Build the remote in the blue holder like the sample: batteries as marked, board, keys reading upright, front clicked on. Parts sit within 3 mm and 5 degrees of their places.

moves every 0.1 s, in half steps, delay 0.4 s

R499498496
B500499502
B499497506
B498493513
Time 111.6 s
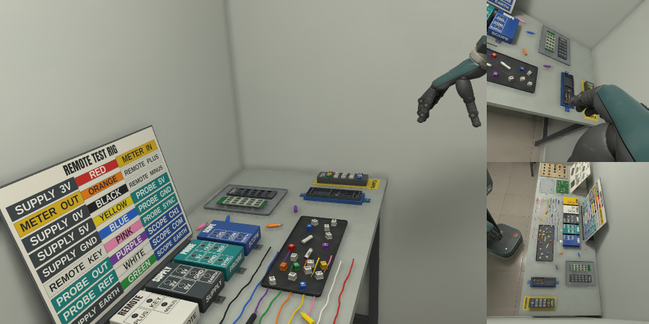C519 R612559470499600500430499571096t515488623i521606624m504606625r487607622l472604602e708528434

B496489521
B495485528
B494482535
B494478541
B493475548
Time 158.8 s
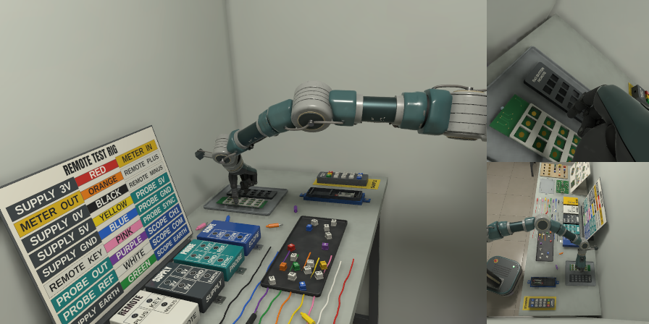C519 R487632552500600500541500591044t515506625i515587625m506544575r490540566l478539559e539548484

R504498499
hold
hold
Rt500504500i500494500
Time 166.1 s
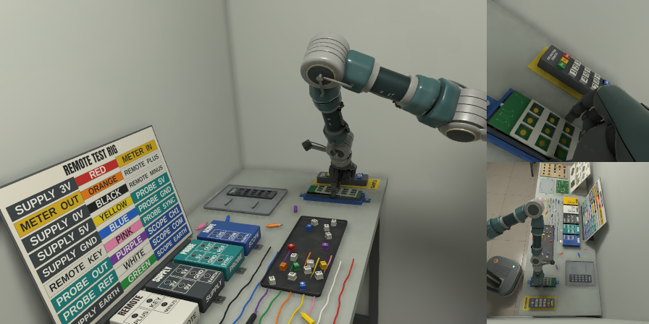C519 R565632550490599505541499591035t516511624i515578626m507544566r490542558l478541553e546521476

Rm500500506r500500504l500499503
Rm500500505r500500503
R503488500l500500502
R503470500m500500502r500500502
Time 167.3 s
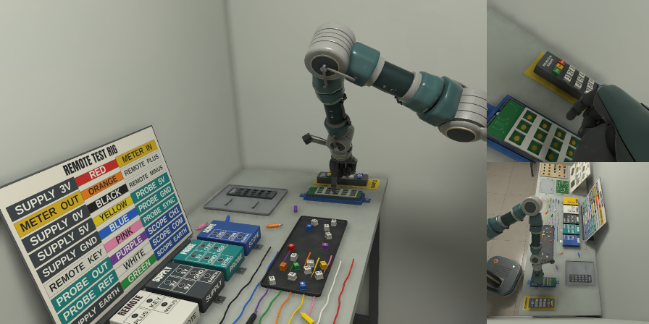C519 R566627550490599505541499591039t515509624i515583626m507544574r490541565l478540559e548516475

R501464494500496500500t500511500i500488500
R496456484499492498500t500510500i500489500
R486456453499488496500t500509500i500494500
R475464424499486496500t500500499i500497499
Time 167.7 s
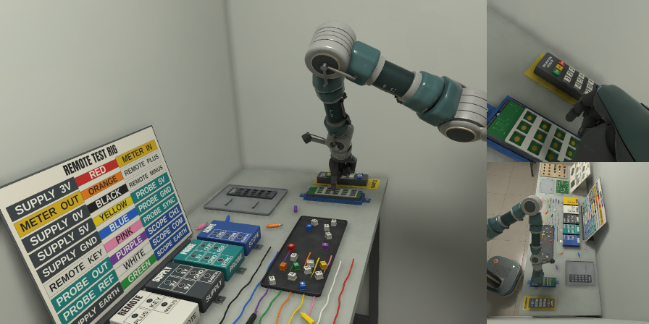C519 R565626550490599505541499591032t515514625i515578626m507544574r490540566l479539559e549515475

R464474395499484496500t500504499i500492498m500500499r500500499l500500499
R457482378496484495500t500503500i500498500m500500501r500500501l501500500
R455492369496484495500t500503500i500498500m499500500r501500500
R455500369496484495500t500505499i500497499m500500497r500501498l500500498
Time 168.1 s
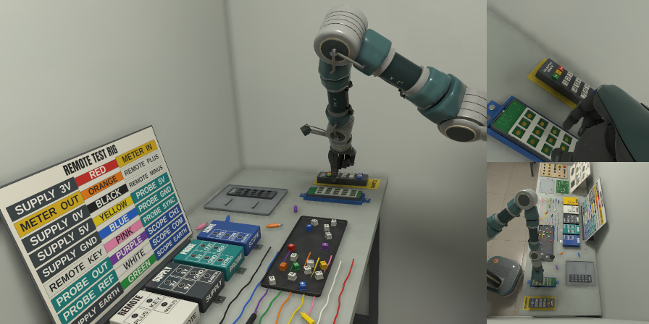C519 R563618545492600504536499593014t515526625i515567626m507544574r490540566l479539559e553508469

R455510369496484495500t500499500i500501500m500500501r500500501l500500501e545514389
R457520376496484495500t500503500i500497500m500499500r499500500l500500499e542522401
R464538395496484495500t500499501i500504501m500500502r500500501l500500501e524532426
R475550424496484495500t500502500i500499500e500538456
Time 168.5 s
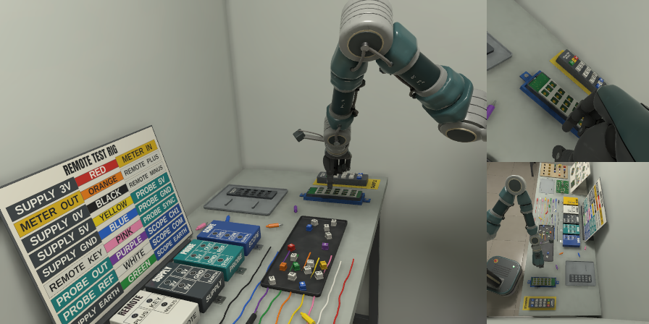C519 R555615520495600503525499597010t515528624i516563625m506544574r490540566l479539559e559505445

R486558461498486497500t499499500i499503500l500500501e480540482
R495552486498490497500t500499500e472538498
R502532499
hold
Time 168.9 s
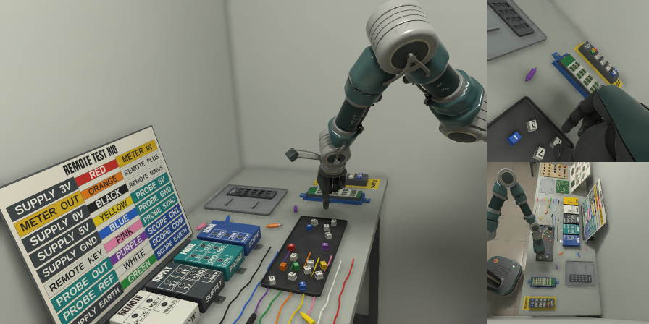C519 R547620498498600501514499599008t515530624i516563625m506543574r490540566l479539559e567509424

hold
R503498500
hold
hold
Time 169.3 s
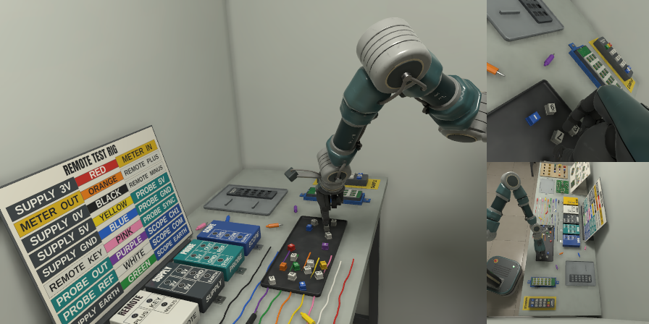C519 R546629495501600500509500600010t515529624i515564625m507544574r490541566l478539559e564516422

R508508511
R515518521500500503500
R514524519
R509522509
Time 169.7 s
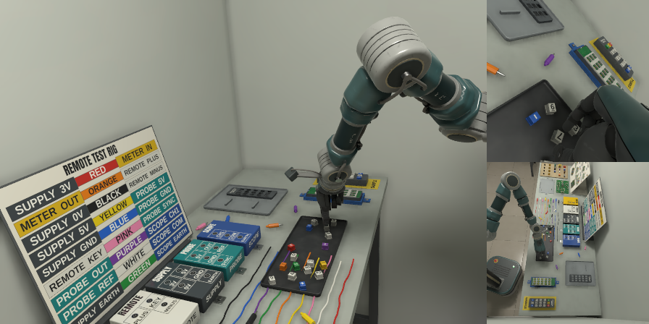C519 R546629494501600500509500600010t515529624i515564625m507544574r490541566l478539559e564516422

R504520499
R503516498
R503510500
hold
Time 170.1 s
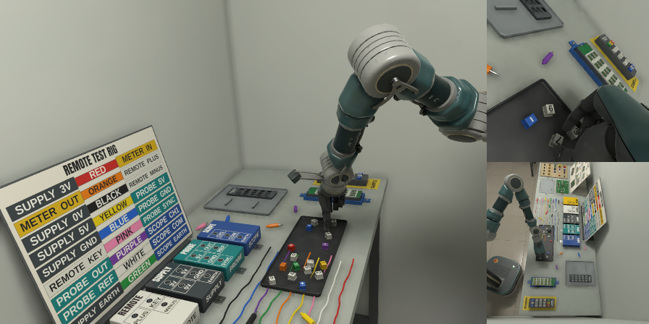C519 R547632498499600500509500600010t515529624i515564625m507544574r490541566l478539559e560519424

hold
hold
Rt500505500i501497500
hold
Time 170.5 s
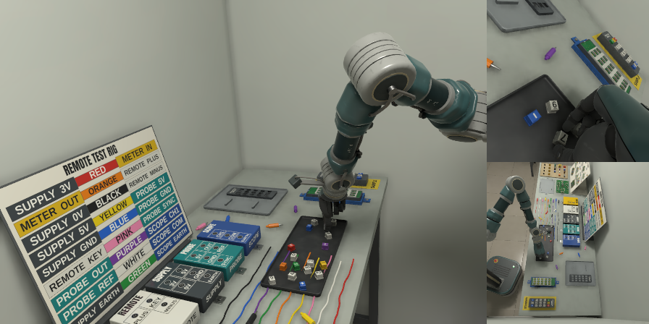C519 R547635497499600500509500600010t515529624i515564625m507544574r490541566l478539559e558522424

Ri500497500
Rt500504500i500497500
Rt500504500i500497500
Rt500502499i500498499
Rt501506498i501494498m500500498r500500498l501500498
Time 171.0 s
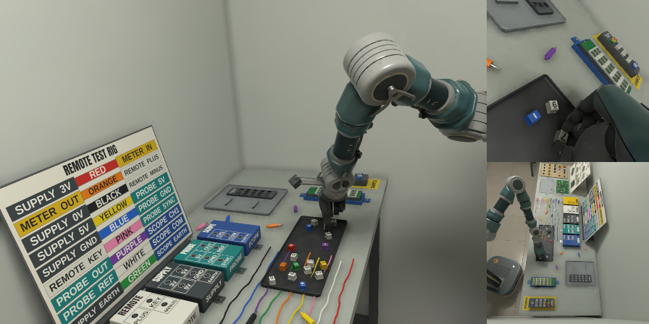C519 R547635497499600500509500600005t515533624i516562625m507544574r490541566l478539559e558522424

Rt501511496i502489496m500500497r500500497
R503494500t501512496m500500497l501500497
R503482500m500500497r500500497
R503468500499510498500m500500497r500500497l500500498
R503456500498530497500i502489497m500500497l500500498
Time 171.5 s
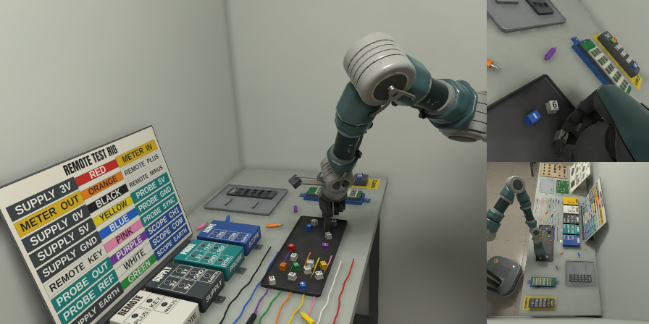C519 R547635497499600500509500600003t515534624i516561625m507544574r490541565l479539559e558522424

R505446511498552497500m500500497r500500497l500500498
R515436531496570495500
R528442556495578494500i501489496m500500497r500501497l500501498
R539458578494580495500
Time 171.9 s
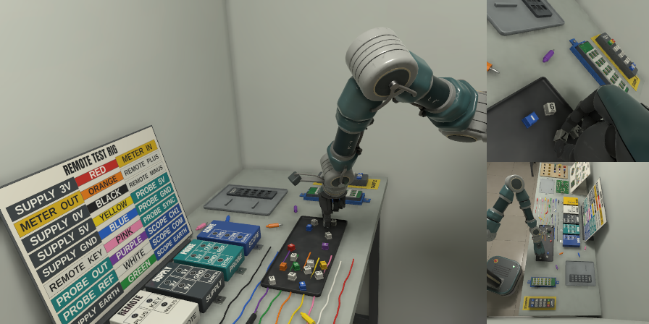C519 R548632497500600500511500599002t515535624i516560625m507544570r490540562l479539556e560519425

R545478591494580495500m500500497l500501498
R548488594492580496500r499501498
R549496593493580497500
R549502593493580497500m500501499l500501499
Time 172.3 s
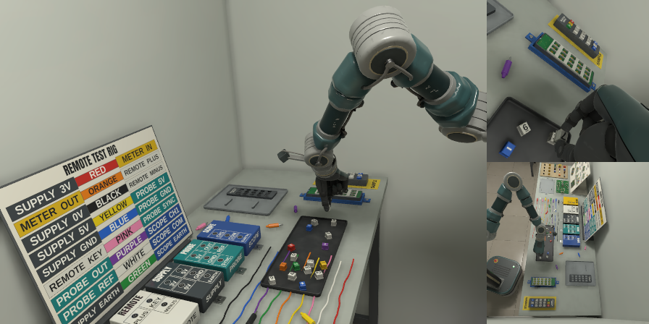C519 R550621502502600497551502586002t515535624i517560625m507544567r490540559l479540554e561511432

R551508591493580500500
R550516590493580500500
R544522579494578502500
R535528559492578503500
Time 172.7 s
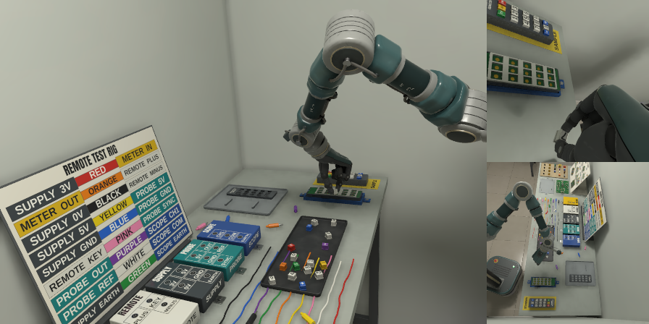C519 R558618520502599490589503545002t515535624i516560625m507544564r490542556l478541552e552511455

R523530535494568505500
R513530515498550504500
R505522504500528503500
hold
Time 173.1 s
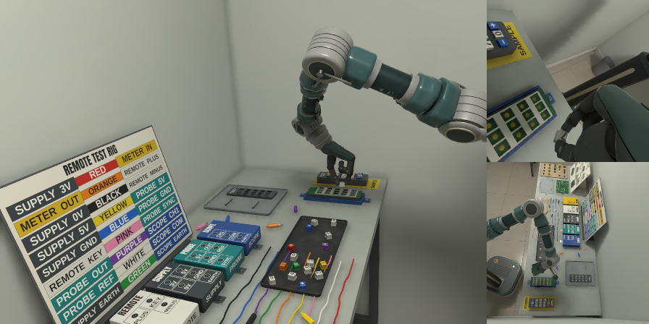C519 R567621538495599486600503491002t515535624i516560625m507545563r490542556l478542551e547519481

hold
hold
R498500501496500498500
R498504504493500497500
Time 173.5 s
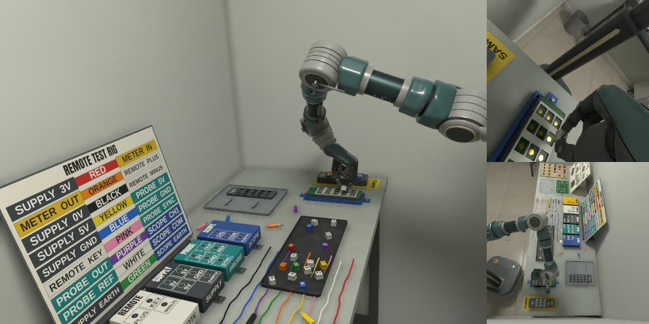C519 R570627542488598486590505456002t515535624i516560625m507545563r490542556l478542551e548526494

R500510503
R501514502
R502514499
R502510499
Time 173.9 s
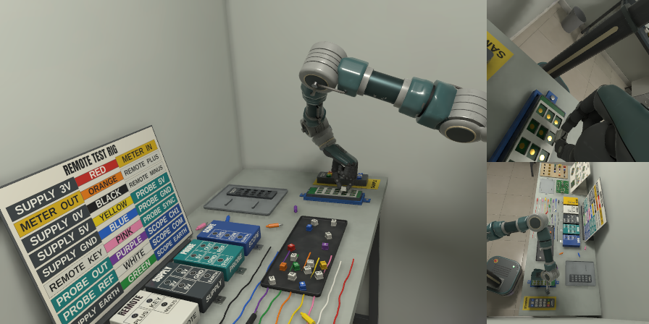C519 R569627543488598484589503455002t515535624i516560625m507545563r490542556l478542551e548526495

R503506498
R504504499
R507502500
Rt503511497r500501500
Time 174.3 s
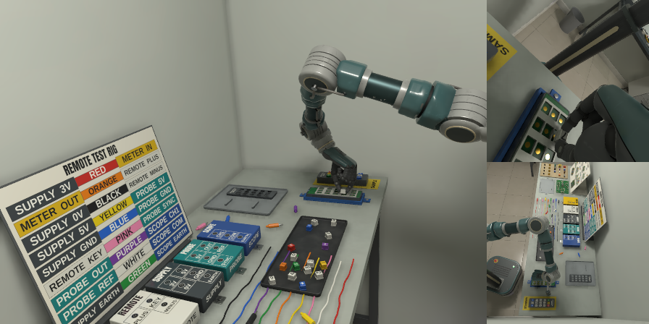C519 R569630543489598483589502455002t515535624i516560625m507545563r490542556l478542551e548528498

hold
R502502499502500499500
R499502496510500493500
R498502494516500488500
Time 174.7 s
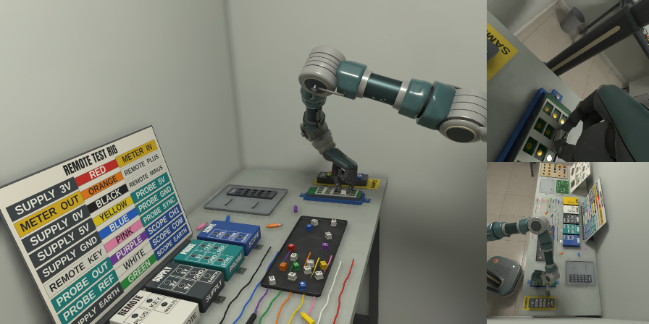C519 R570630543489598483589502455002t515535624i516560625m507545563r490542556l478542551e548529498

R498500494515500489500
hold
hold
hold
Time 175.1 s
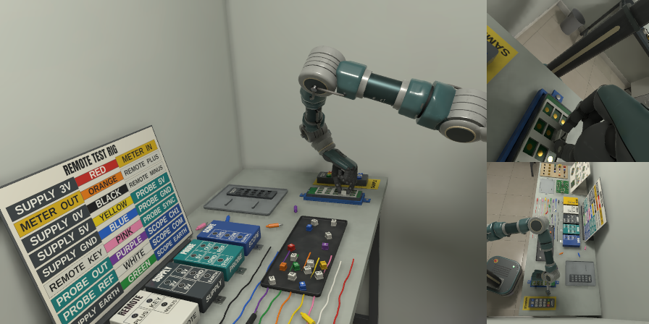C519 R570631543491599487589502455003t516535624i516560625m507545563r490543556l478542551e548529497

Rt500506498i500495498
Rt501500500i500499500
Rt500499500i500501500
Rt500498500i500502500
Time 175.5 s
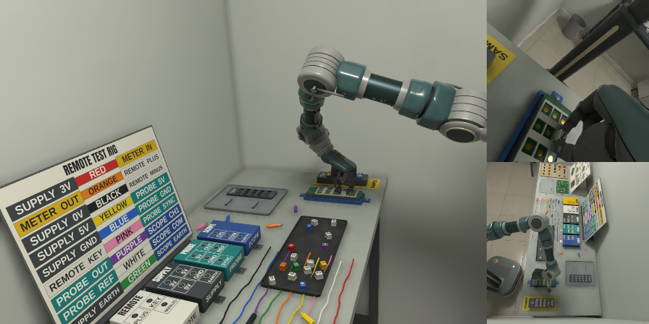C519 R569631543495599491589500455003t516535624i516560625m507545563r490543556l478542551e547529494

Rt500498500i500502500
Rt500498500i500502500
Ri500502500
Rt501498500i500502500
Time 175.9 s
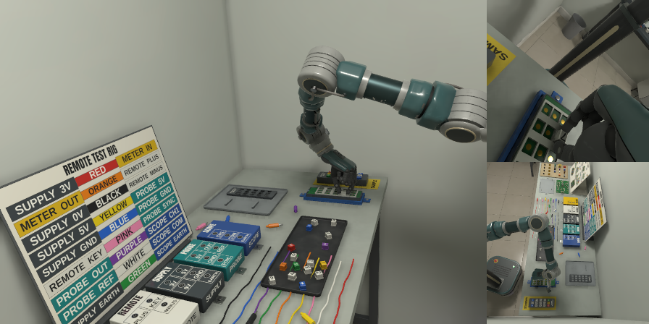C519 R570631543495599491589500455005t516533624i516561625m507545563r490543556l478542551e547529494

R502494499i500502500
R502484499i500502500
R501472494501504502500t500499500m500499502r500499502l500499501
R499462488501510502500t499499500m500499506r500499504l500499504
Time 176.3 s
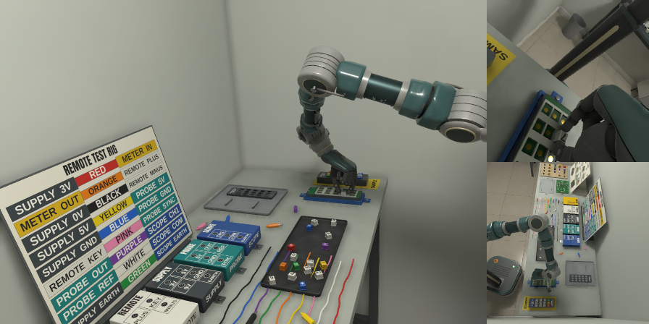C519 R569631543495599491589500455008t516531624i516563625m507545563r490543556l478542551e547529494

R491460467502518499500i499500501m500498507l500499503
R478466439502524499500t499499500m500499507r500499506l501499505
R468474407502528499500t499499500m499500505
R461480388502530499500m499500502r500499505l500500503
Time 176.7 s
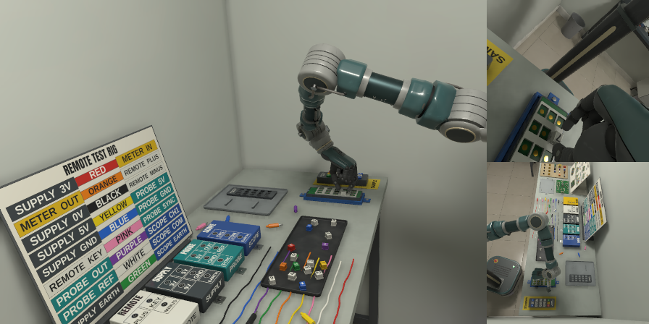C519 R569627542494599492588501453010t517530624i516565625m507544564r490542557l478541552e547527493

R457486376503530498500m500501502r500500502l500500502
R455492372502530499500r500500502
R455496372502530499500
R455498375499530498500l501500501
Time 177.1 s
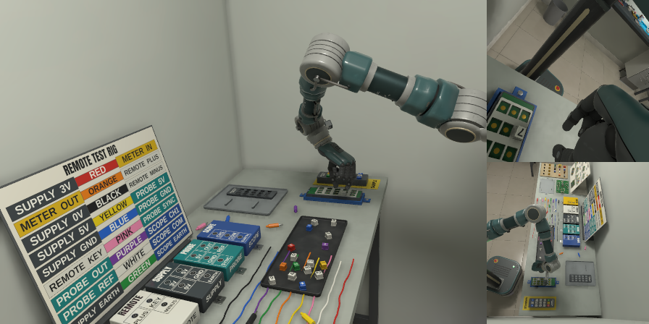C519 R564621529494600494579501439010t516529624i515565626m506543572r490541563l478540557e547521484

R456500374500530497500
R455502372499530498500l501499501
R455506372500530500500
R453508373500530500500
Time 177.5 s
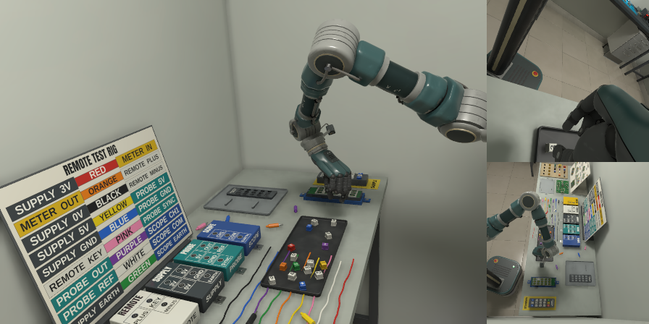C519 R555619504495600497565501424010t515529624i515565626m507544574r490540566l478540559e549514468

R455510375500530500500
R455512375499530498500
R458518383499532498500
R463522396499532498500
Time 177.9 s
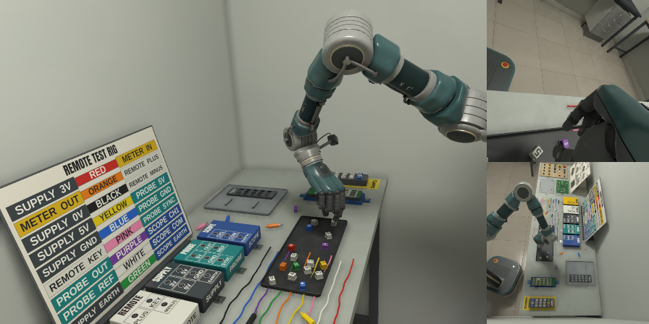C519 R546620479497600499549501413010t515529624i515565626m507544574r490540566l479539560e553511453

R470526421500528500500e501512477
R480530448500520500500
R489526474498514501500
hold
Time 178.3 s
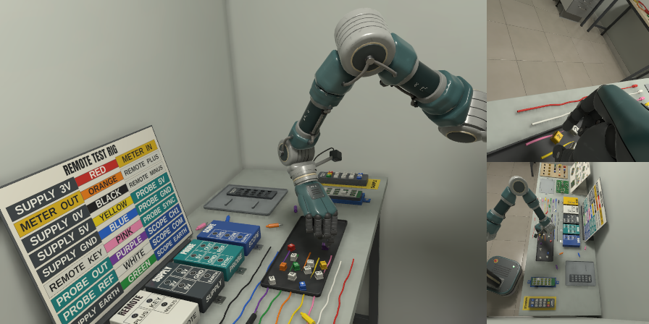C519 R537623455500600500529500404010t515529624i515565626m507544574r490540566l479539560e557511440

R502504499
hold
hold
R495506489
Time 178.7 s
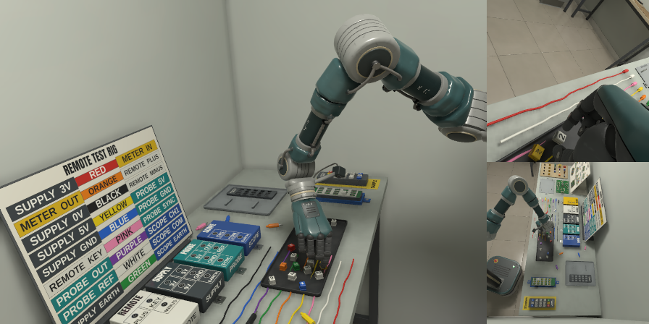C519 R533629445501600500516500401010t515529624i515565626m507544574r490540566l479539560e556513436

R488514479501498502500
R490520483
R497520492
R501520502
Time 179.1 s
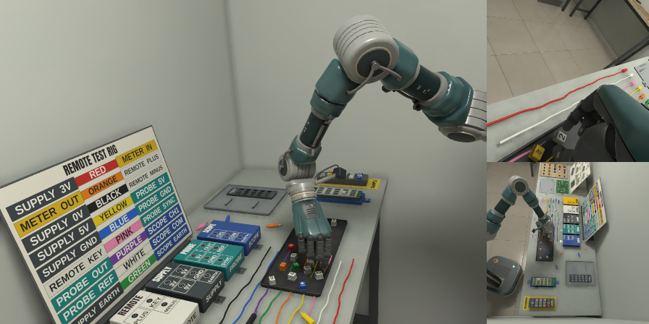C519 R533629445500600500516500401010t515529624i515565626m507544574r490540566l479539560e556514436

R501516502
R503510500
hold
hold
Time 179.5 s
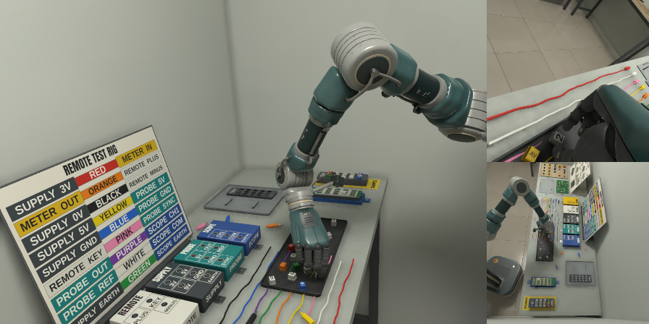C519 R531633442500600501517501401010t515529624i515565626m507544574r490540566l479539560e555517435

hold
hold
hold
Rt500504500i501494500
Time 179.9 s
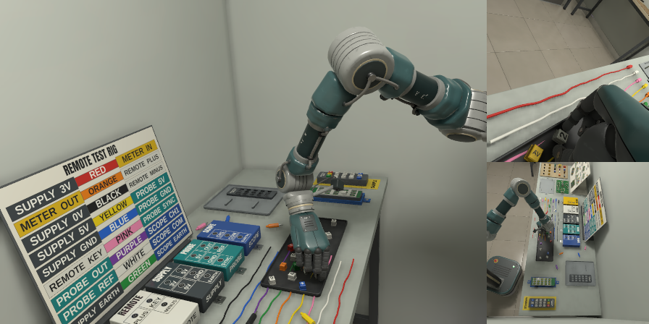C519 R531635442500600500517500401010t515529624i515565626m507544574r490540566l479539560e554519435

hold
Rt500504500i501494500
Rt499504500i500494500
Ri500494500
Rt500501500i500498499
Rt501505498i501494497m500500499r500500499l500500499
Rt502511496i502490495m500500497r500500497l500500497
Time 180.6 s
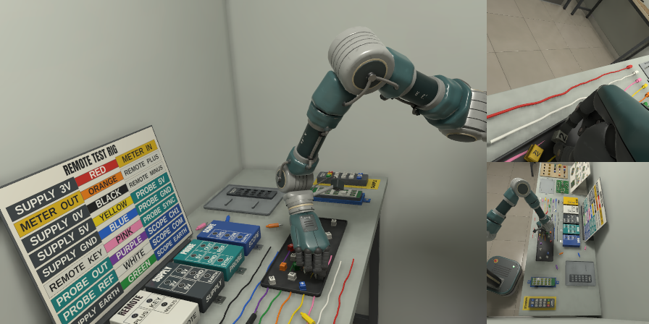C519 R531635442500600500517500401004t515532624i516559626m507544574r490540566l479539560e554518435

Rt502513496i502488496l501500497
Ri502488496m500500497r500500497
R503490500m500500497r500500497l501501497
R503476500m500500497
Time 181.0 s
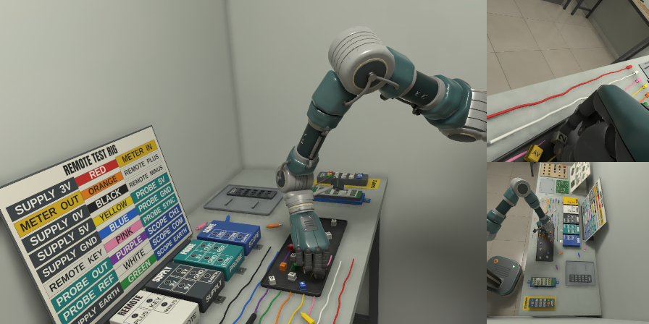C519 R531635442500600500517500401003t515533625i516557626m507544574r490540566l479539560e554518435

R505462511499486498500m500500497r500500497l500500498
R509456530499458496500m500500497r500500497l500500498
R517458564501436494500
R528464601503424493500m500500497r500501497l500501498
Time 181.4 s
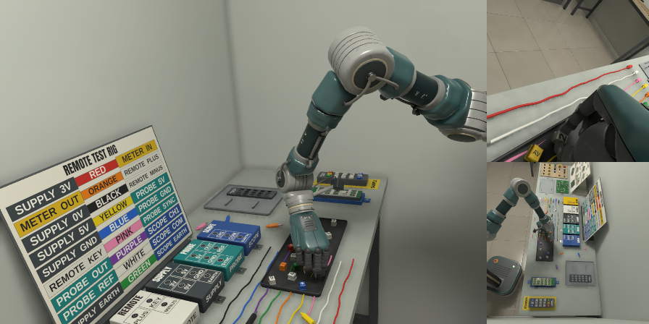C519 R531635442500600500517500401001t515534624i516556625m507544570r490540562l479539556e554518435

R537472626504422492500
R539476637506422491500e479514530
R538482638507422493500m500501498r499501499l500501499
R540484638506422495500
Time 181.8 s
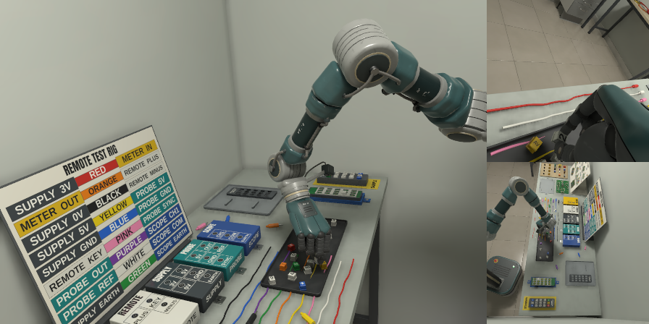C519 R532627448501600500540500408001t515534624i516556625m507544566r490540559l479540553e555516436

R540488638506422495500
R540490638508422494500r500502499
R540492638509422496500
R540494638509420499500
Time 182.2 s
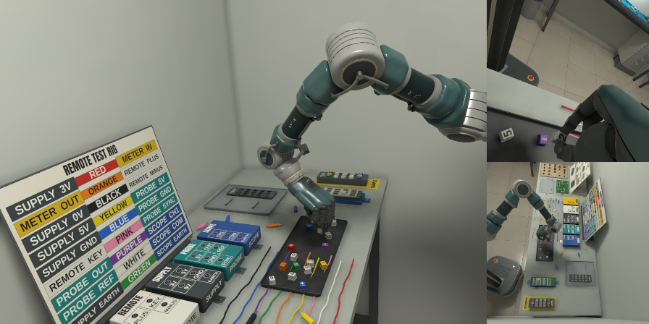C519 R539622474504600504581499441001t515534624i516556625m507544564r490541557l479541552e552517441

R542496640509420499500e491500526
R542500640510420500500
R540504638508422501500
R542508637508422501500
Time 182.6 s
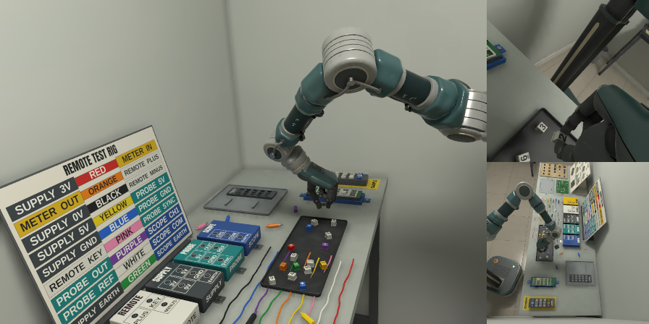C519 R547620502503599510600498491002t515534624i516556625m507545563r490543556l478541551e550519444

R540512624510422503500
R534516602508420504500
R523522567506430505500
R514528537505448504500
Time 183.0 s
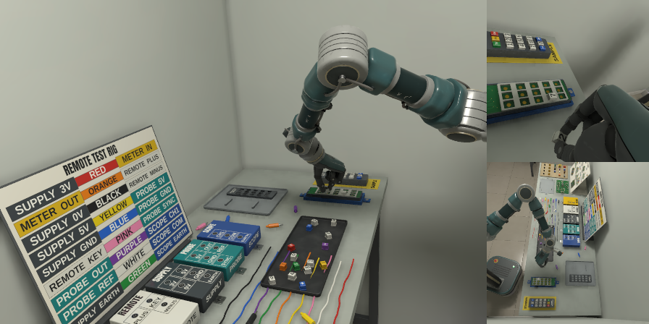C519 R554620529495599514590498543002t515534624i516556625m507545563r490543556l478541551e549518451

R508524514505468504500
hold
R503502500
hold
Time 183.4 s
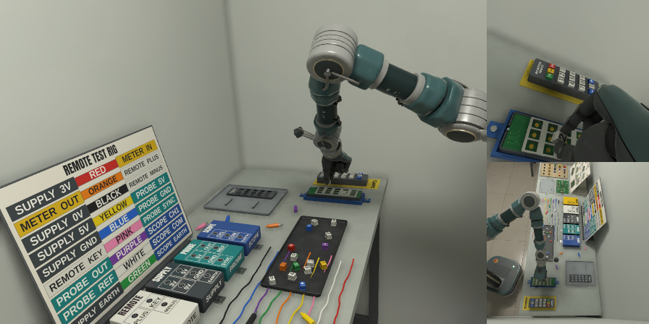C519 R560624550486598513557497582002t515534624i516556625m507545563r490543556l478541551e548517467

hold
R502500499
R502502499
R502508499500500497500
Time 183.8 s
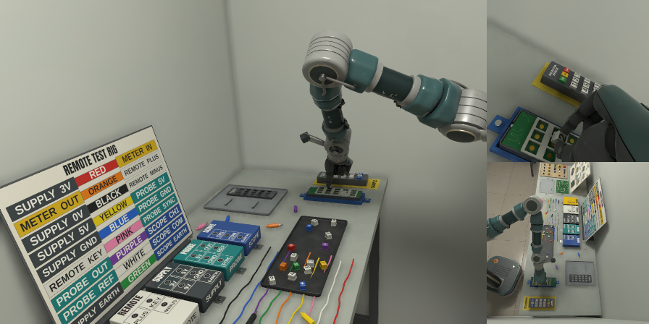C519 R561627552483598513544496590002t515534624i516556625m507545563r490543556l478541551e546520471

R503516500502500496500
R503518500
R503514500
R502508499
R503504498
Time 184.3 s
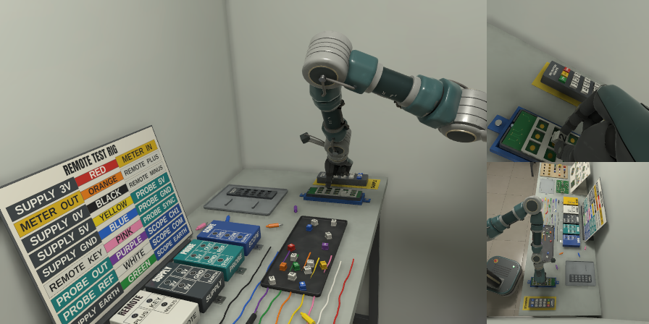C519 R561627552483598513544496589002t515534624i516556625m507545563r490543556l478541551e546521470

R502500496
R504500495
hold
R502502499499500498500
